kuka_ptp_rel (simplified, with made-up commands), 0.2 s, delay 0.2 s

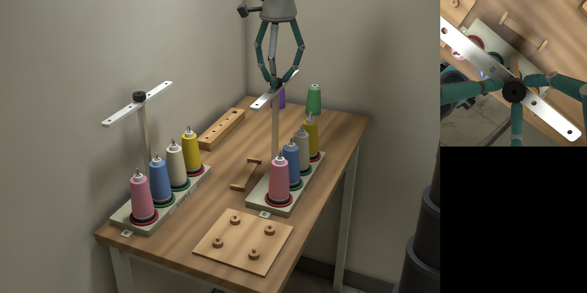R joints 86 35 -86 127 88 -94 162, 443 -43 282, 0 0 -100, 34 -94 0, 30, tips 0 -21 199, 21 9 199, -15 14 200. Torso joints 465. Base. Camera -115 875 714, 54 -68 -50, -79 -61 -4

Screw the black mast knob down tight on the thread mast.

PTP_REL {A1 3.02, A2 -0.42, A3 2.93, A4 -1.00, A5 4.71, A6 -2.30, A7 0.01}
GRIP(50.2)
